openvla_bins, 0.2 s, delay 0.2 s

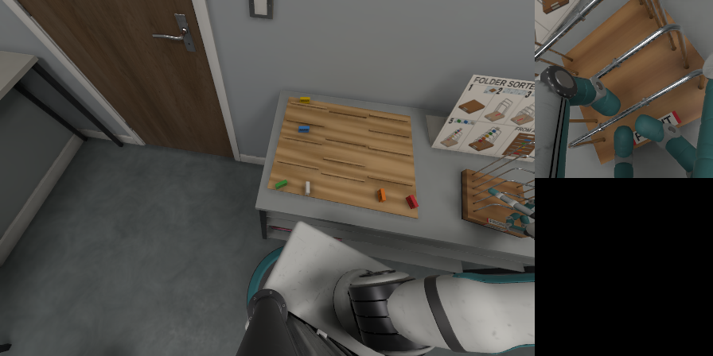R 795 105 681, 24 -28 93, -25 91 34, 21, tips 0 -19 133, 107 -35 135, 11 15 133, -11 15 133, -111 -36 131. Base. Camera 765, 0 -43 -90

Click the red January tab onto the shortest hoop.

116 127 112 119 126 113 41 128 128 128 128 128 128 128 128 128 128 128 128 128 128 128 128 128 128
